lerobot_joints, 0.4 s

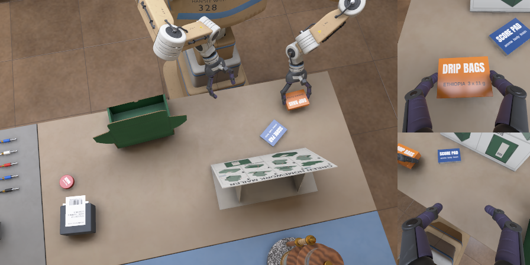R joints 107 1 -116 130 -68 -38 -77, 359 -59 137, 52 24 -82, 42 -91 0, 84, tips 0 -50 146, 0 50 146. L joints 89 38 -122 114 -44 -48 -116, 451 256 44, 58 0 -82, 0 -100 0, 93, tips 0 55 146, 0 -54 147. Torso joints 480. Base. Camera 985 -359 1545, -31 10 -94, 27 96 1
{"right_j1.pos": 107.0, "right_j2.pos": 1.0, "right_j3.pos": -116.0, "right_j4.pos": 130.2, "right_j5.pos": -68.0, "right_j6.pos": -38.4, "right_j7.pos": -77.2, "right_grip.pos": 66, "right_thumb_x.pos": 0.0, "right_thumb_y.pos": -50.5, "right_thumb_z.pos": 146.2, "right_index_x.pos": 0.0, "right_index_y.pos": 50.0, "right_index_z.pos": 146.4, "left_j1.pos": 89.4, "left_j2.pos": 37.8, "left_j3.pos": -122.5, "left_j4.pos": 113.8, "left_j5.pos": -44.0, "left_j6.pos": -47.6, "left_j7.pos": -116.0, "left_grip.pos": 74, "left_thumb_x.pos": 0.0, "left_thumb_y.pos": 55.5, "left_thumb_z.pos": 146.5, "left_index_x.pos": 0.0, "left_index_y.pos": -54.2, "left_index_z.pos": 146.7, "t1.pos": 480.5, "forward.pos": 0.0, "left.pos": 0.0, "turn_left.pos": 0.0}

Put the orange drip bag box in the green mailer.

{"right_j1.pos": 107.0, "right_j2.pos": 1.1, "right_j3.pos": -116.0, "right_j4.pos": 130.2, "right_j5.pos": -67.9, "right_j6.pos": -38.5, "right_j7.pos": -77.3, "right_grip.pos": 67, "right_thumb_x.pos": 0.0, "right_thumb_y.pos": -50.7, "right_thumb_z.pos": 146.1, "right_index_x.pos": 0.0, "right_index_y.pos": 50.1, "right_index_z.pos": 146.1, "left_j1.pos": 98.2, "left_j2.pos": 29.9, "left_j3.pos": -116.3, "left_j4.pos": 123.1, "left_j5.pos": -64.9, "left_j6.pos": -42.1, "left_j7.pos": -94.7, "left_grip.pos": 62, "left_thumb_x.pos": 0.0, "left_thumb_y.pos": 41.1, "left_thumb_z.pos": 146.4, "left_index_x.pos": 0.0, "left_index_y.pos": -30.6, "left_index_z.pos": 145.7, "t1.pos": 480.5, "forward.pos": 0.0, "left.pos": 0.0, "turn_left.pos": 0.0}
